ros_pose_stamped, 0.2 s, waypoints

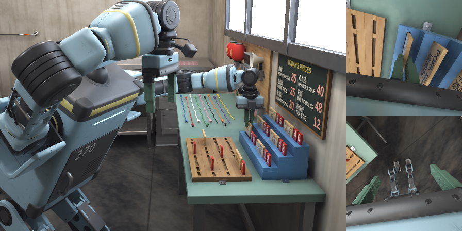R 415 -120 333, 0 0 -100, 0 -100 0, 110. L 486 601 83, 0 0 -100, 90 43 0, 7. Base. Camera 795 -901 541, -39 88 -27, 91 41 -1
right_pose: {position: {x: 0.4152, y: -0.1199, z: 0.3331}, orientation: {x: -1.000, y: 0.000, z: 0.000, w: 0.000}}
right_gripper: {position: 0.1100}
left_pose: {position: {x: 0.4859, y: 0.6006, z: 0.0831}, orientation: {x: -0.536, y: -0.845, z: -0.002, w: 0.001}}
left_gripper: {position: 0.0070}
base: {forward: 0.0000, left: 0.0000, turn_left: 0.000}

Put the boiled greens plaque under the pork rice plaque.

right_pose: {position: {x: 0.4151, y: -0.1199, z: 0.3331}, orientation: {x: -1.000, y: 0.000, z: 0.000, w: 0.000}}
left_pose: {position: {x: 0.4856, y: 0.6008, z: 0.0776}, orientation: {x: -0.536, y: -0.845, z: -0.002, w: 0.000}}
left_gripper: {position: 0.0000}
